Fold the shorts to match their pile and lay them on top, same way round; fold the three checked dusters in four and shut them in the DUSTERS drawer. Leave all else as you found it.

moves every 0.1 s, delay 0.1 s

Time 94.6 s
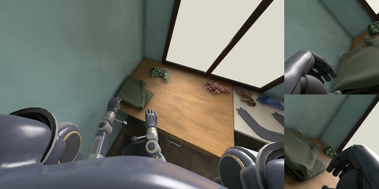C558 R512669304494581558503442582027t515526624i521568626m504568625r488568622l473570609e545618185 L459669327503582558487558419026t515474624i521432625m504432625r487433622l472430609e454622203 E508558

Le520500502
Le516500502
Re510504502
Re518507505
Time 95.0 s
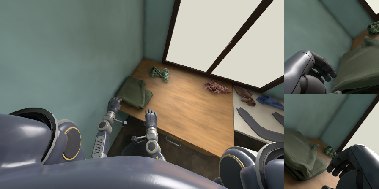C558 R512669304494581558503442582027t515526624i521568626m504568625r488568622l473570609e545618185 L459669327503582558487557419026t515474624i521432625m504432625r487433622l472430609e462622204 E508558

Re520508507
Re520508508
Re520508509
R502498501499500500500t500493500i500507499m500507500r500507500l500507500e515506507 L501499502499500500500t500495500i500505500m500505500r500506500l500505500
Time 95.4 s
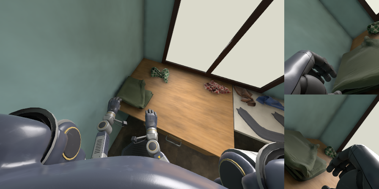C558 R512669304494581558503442581027t515526624i521568626m504568625r488568622l473570609e554622188 L459669327503582558487557419026t515474624i521432625m504432625r487433622l472430609e463622204 E508558

R505493506498501499500m500508500r500508500l500508500e500502502 L504493507498501500500
R509489511497502499500i500506500 L507487513497502500500t500495500i500506500l500506500
R513485515496503499500 L508483518495503500500t500499500i500502500m499500500e517510519
R516481518495503498500 L509481521494503500500t500492498i500505499m500502500e517512525
